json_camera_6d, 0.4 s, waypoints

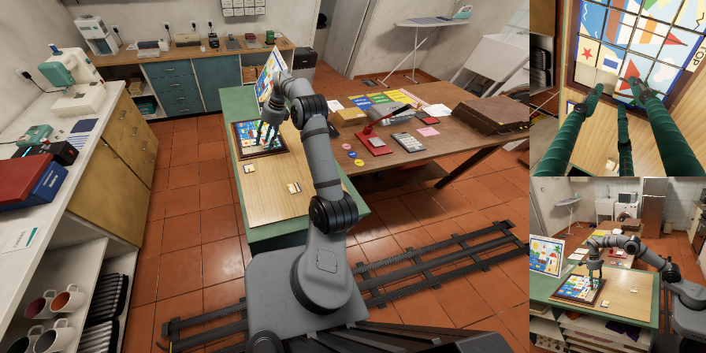R -1 -165 881, -23 64 73, 26 -69 68, 57. Base. Head -10 52. Camera 646, 0 -61 -79
{"arm": {"position": [-0.001, -0.165, 0.881], "rotation": [-0.937, -0.350, 0.006, 0.261, -0.687, 0.678], "gripper": 0.057}, "base": [0.000, 0.000, 0.000], "head": [-0.177, 0.912]}

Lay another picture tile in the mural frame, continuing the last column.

{"arm": {"position": [-0.001, -0.164, 0.882], "rotation": [-0.938, -0.348, 0.008, 0.259, -0.683, 0.683], "gripper": 0.072}, "base": [0.000, 0.000, 0.000], "head": [-0.191, 0.907]}
